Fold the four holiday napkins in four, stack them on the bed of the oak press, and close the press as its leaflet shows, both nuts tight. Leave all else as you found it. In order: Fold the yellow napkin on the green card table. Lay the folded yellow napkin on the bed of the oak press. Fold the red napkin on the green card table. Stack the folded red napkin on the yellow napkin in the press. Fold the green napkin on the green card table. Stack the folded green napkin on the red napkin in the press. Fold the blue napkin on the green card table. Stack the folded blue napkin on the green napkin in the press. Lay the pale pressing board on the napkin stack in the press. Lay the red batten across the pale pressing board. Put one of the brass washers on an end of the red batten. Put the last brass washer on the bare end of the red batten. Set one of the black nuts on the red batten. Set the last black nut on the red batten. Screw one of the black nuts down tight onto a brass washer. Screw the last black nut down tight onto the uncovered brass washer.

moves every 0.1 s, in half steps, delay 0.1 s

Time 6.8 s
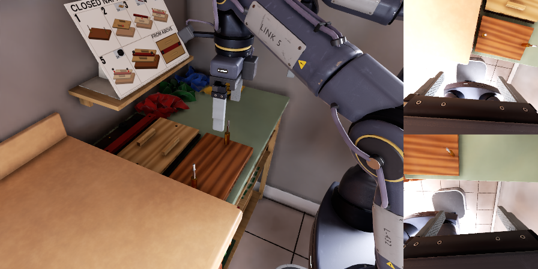C537 R572590453500600500535500594110e641545418 L514578370500600500535500594110e559547312

B517455491
B519447490
B521443488
B522439487
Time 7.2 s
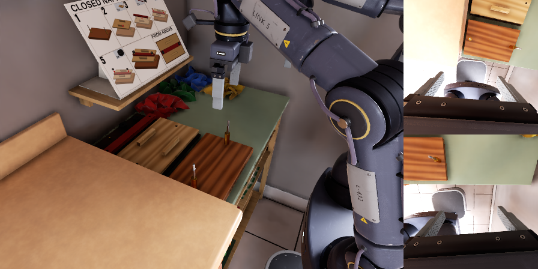C537 R575590473500600500538500593110e643545437 L515578392500600500538500593110e558547333

B523438487
B523437487
B522441488
B520445489
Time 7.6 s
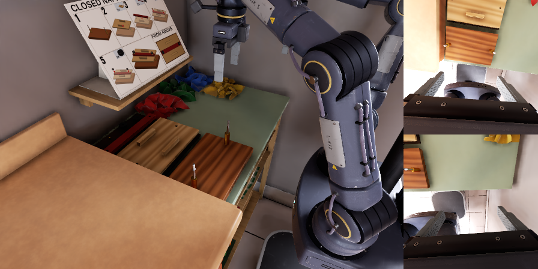C537 R581590503500600500541500591110e647545463 L518578424500600500541500591110e558547363

B517453490
B513463492
B510473494
B506486497
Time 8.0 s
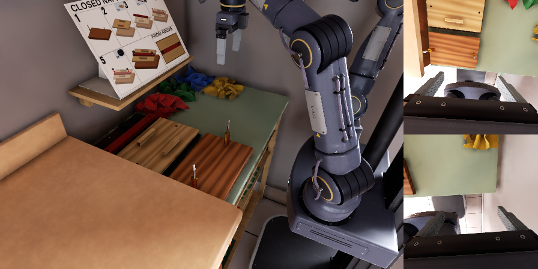C537 R586590526500600500544500590110e651545484 L521578449500600500544500590110e559547386

hold
hold
hold
hold
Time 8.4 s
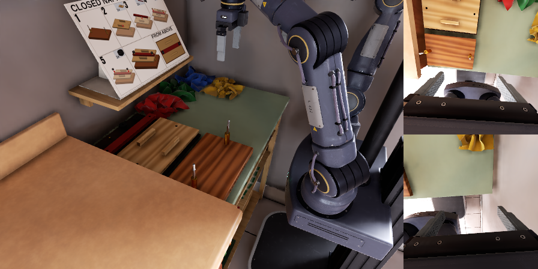C537 R587590529500600500544500590110e652545488 L521578452500600500544500590110e559547390

hold
hold
hold
E501500
E514501
